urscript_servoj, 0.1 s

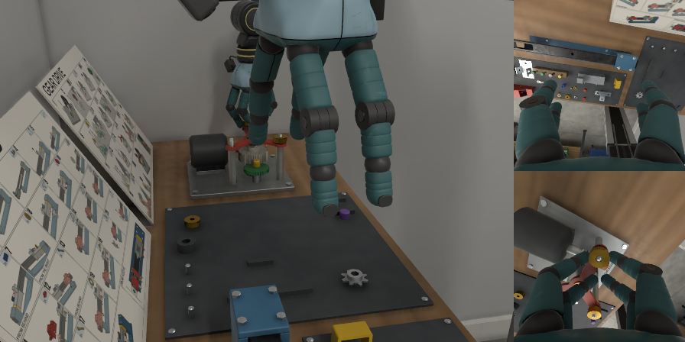R joints 23 92 -64 94 89 -49 163, 320 -529 959, 0 0 -100, -94 -34 0, 22, tips 18 -19 131, 19 19 131, -19 10 128, -19 -9 128. L joints 73 40 -70 98 -102 100 -36, 489 163 1156, 0 0 -100, 0 -100 0, 112, tips 19 66 131, 19 -66 131, -19 -66 131, -19 66 131. Torso joints 899. Base. Camera 627 473 1286, -28 -88 -39, -95 31 -2
servoj([0.3980, 1.6119, -1.1115, 1.6440, 1.5552, -0.8564, 2.8412]) # right
rq_move(204) # right
set_thumb([0.018, -0.019, 0.131]) # right
set_index([0.019, 0.019, 0.131]) # right
set_middle([-0.019, 0.010, 0.128]) # right
set_ring([-0.019, -0.009, 0.128]) # right
servoj([1.2667, 0.6988, -1.2187, 1.7100, -1.7825, 1.7500, -0.6197]) # left
rq_move(0) # left
set_thumb([0.019, 0.066, 0.131]) # left
set_index([0.019, -0.066, 0.131]) # left
set_middle([-0.019, -0.066, 0.131]) # left
set_ring([-0.019, 0.066, 0.131]) # left
set_torso([0.899])
set_base([0.000, 0.000, 0.0000])

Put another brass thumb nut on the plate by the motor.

servoj([0.3945, 1.6187, -1.1151, 1.6414, 1.5737, -0.8430, 2.7282]) # right
rq_move(235) # right
set_thumb([0.019, -0.019, 0.131]) # right
set_index([0.019, 0.020, 0.131]) # right
set_middle([-0.019, 0.009, 0.128]) # right
set_ring([-0.019, -0.008, 0.128]) # right
servoj([1.2670, 0.6979, -1.2189, 1.7094, -1.7826, 1.7503, -0.6194]) # left
set_base([0.000, 0.000, -0.0005])
